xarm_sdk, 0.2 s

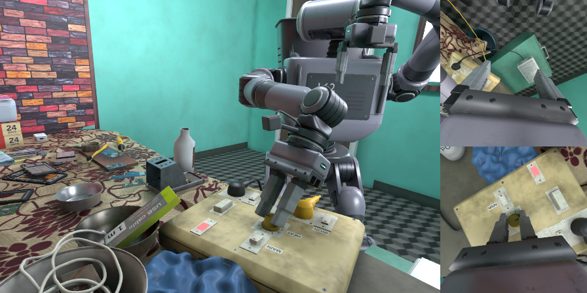R 687 -266 816, 36 -40 -84, -75 -66 0, 26. L 402 -38 1037, 0 0 -100, 0 100 0, 94. Camera 1110 -328 1053, -96 -7 -28, -8 100 3
right.set_servo_cartesian([687.0, -266.1, 815.9, -179.8, -32.7, -48.9])
right.set_gripper_position(238)
left.set_servo_cartesian([401.8, -38.5, 1036.7, -180.0, 0.0, -179.9])
left.set_gripper_position(850)

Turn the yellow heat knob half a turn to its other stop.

right.set_servo_cartesian([686.6, -266.8, 817.0, -179.9, -33.0, -48.8])
right.set_gripper_position(12)
left.set_servo_cartesian([401.6, -38.5, 1036.8, -180.0, -0.1, -180.0])
